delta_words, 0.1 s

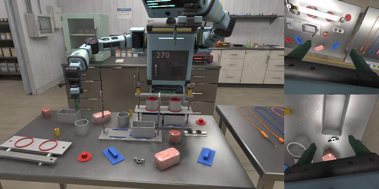R -405 470 1072, 1 100 0, -23 0 97, 92. L 225 84 956, 0 100 0, 100 0 -8, 110. Base. Camera 587, 0 35 94, 100 0 0

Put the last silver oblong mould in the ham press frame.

R left 38 down 6 away 4 cw 12 L right 0 B500500500
